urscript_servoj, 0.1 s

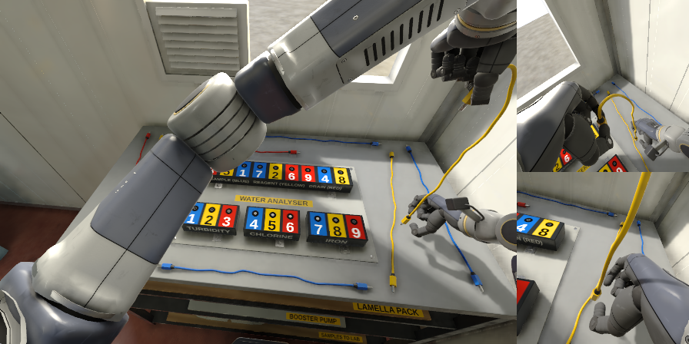R joints 92 44 -75 102 60 -68 16, 467 -360 855, 9 39 -92, 97 -23 0, 17, tips 17 24 106, 17 68 107, 6 44 74, -10 40 66, -22 39 60. L joints -30 106 -55 48 55 -91 60, 449 -279 1211, -11 -32 -94, -95 31 0, 2, tips 18 -34 107, 18 -57 109, 6 -45 63, -10 -43 56, -22 -42 51. Torso joints 527. Base. Camera 112 5 1388, 68 6 -73, 9 -100 0
servoj([1.6139, 0.7725, -1.3028, 1.7751, 1.0428, -1.1895, 0.2729]) # right
rq_move(211) # right
set_thumb([0.017, 0.024, 0.106]) # right
set_index([0.017, 0.068, 0.107]) # right
set_middle([0.006, 0.044, 0.074]) # right
set_ring([-0.010, 0.040, 0.066]) # right
set_little([-0.022, 0.039, 0.060]) # right
servoj([-0.5272, 1.8557, -0.9654, 0.8373, 0.9616, -1.5918, 1.0487]) # left
rq_move(250) # left
set_thumb([0.018, -0.034, 0.107]) # left
set_index([0.018, -0.057, 0.109]) # left
set_middle([0.006, -0.045, 0.063]) # left
set_ring([-0.010, -0.043, 0.056]) # left
set_little([-0.022, -0.042, 0.051]) # left
set_torso([0.527])
set_base([0.000, 0.000, 0.0000])

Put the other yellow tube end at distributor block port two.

servoj([1.6005, 0.7656, -1.3117, 1.7829, 1.0226, -1.1857, 0.2840]) # right
rq_move(220) # right
set_thumb([0.017, 0.026, 0.106]) # right
set_index([0.018, 0.065, 0.107]) # right
set_little([-0.021, 0.038, 0.059]) # right
rq_move(255) # left
set_thumb([0.020, -0.059, 0.089]) # left
set_index([0.025, -0.031, 0.086]) # left
set_base([0.000, 0.000, -0.0002])
